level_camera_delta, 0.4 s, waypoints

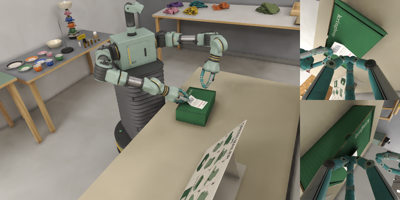R 149 777 1078, 78 58 22, 61 -79 -8, 0, tips 0 -9 147, 6 4 147, -7 5 147. L 265 716 1118, -29 93 -22, 78 36 52, 0, tips 0 7 147, 6 -4 147, -6 -4 147. Base. Camera 878, -5 58 82, 100 8 0

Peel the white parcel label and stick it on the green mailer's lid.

R508475497513500489500t500505497i495496497m505496497 L500500500500500500501t500497498i495503497m506503497 B500500500
